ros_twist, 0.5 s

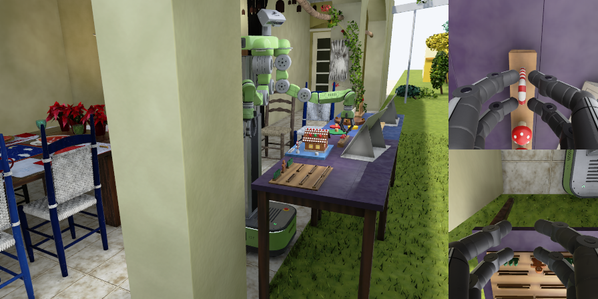R 145 -568 1014, 1 -1 -100, -1 100 -1, 25, tips 18 -20 147, 18 21 147, -18 20 147, -18 -20 146. L 530 313 879, -1 3 -100, 100 -3 -1, 9, tips 18 13 147, 18 -12 147, -18 -13 147, -18 13 147. Base. Camera 890 -2220 1447, -46 84 -27, 88 47 -4

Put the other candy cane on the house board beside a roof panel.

right_twist: {linear: {x: 0.000, y: 0.000, z: 0.000}, angular: {x: 0.00, y: 0.00, z: 0.00}}
right_gripper: {position: 0.024}
right_thumb: {thumb_x: 0.000, thumb_y: 0.000, thumb_z: 0.000}
right_index: {index_x: 0.000, index_y: 0.000, index_z: 0.000}
right_middle: {middle_x: 0.000, middle_y: 0.000, middle_z: 0.000}
right_ring: {ring_x: 0.000, ring_y: 0.000, ring_z: 0.000}
left_twist: {linear: {x: -0.001, y: 0.000, z: 0.000}, angular: {x: 0.00, y: 0.00, z: 0.00}}
left_gripper: {position: 0.000}
left_thumb: {thumb_x: 0.000, thumb_y: -0.009, thumb_z: 0.000}
left_index: {index_x: 0.000, index_y: 0.010, index_z: -0.003}
left_middle: {middle_x: 0.000, middle_y: 0.011, middle_z: 0.000}
left_ring: {ring_x: 0.000, ring_y: -0.011, ring_z: 0.000}
cmd_vel: {linear: {x: 0.000, y: 0.000}, angular: {z: 0.000}}
